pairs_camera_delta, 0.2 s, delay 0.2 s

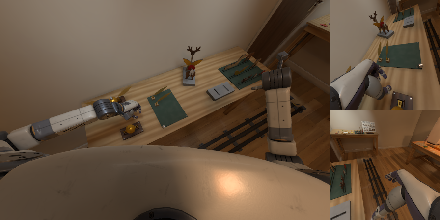R 523 -98 574, 13 0 99, 96 24 -13, 96, tips 15 -12 123, 21 106 124, 4 106 125, -13 107 122, -28 104 102. L -163 26 669, 17 54 82, -46 78 -42, 12, tips 15 -27 124, 15 -66 125, 6 -44 74, -10 -40 66, -21 -39 60. Base. Head 3 62. Camera 718, 0 -47 -88

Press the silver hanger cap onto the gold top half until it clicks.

R: position x=+0 y=+0 z=+0 index index_x=+0 index_y=+0 index_z=+0 ring ring_x=+0 ring_y=+0 ring_z=+0 | L: position x=+30 y=+7 z=-1 rotation rx=+3.3 ry=+11.5 rz=+28.2 grip=-1 thumb thumb_x=+0 thumb_y=+0 thumb_z=+0 index index_x=+0 index_y=+0 index_z=+0 middle middle_x=+0 middle_y=+0 middle_z=-1 ring ring_x=+0 ring_y=+0 ring_z=-1 little little_x=+0 little_y=+0 little_z=+0 | base forward=+0 left=+0 turn_left=+0.0 | head pan=-0.1 tilt=-0.1
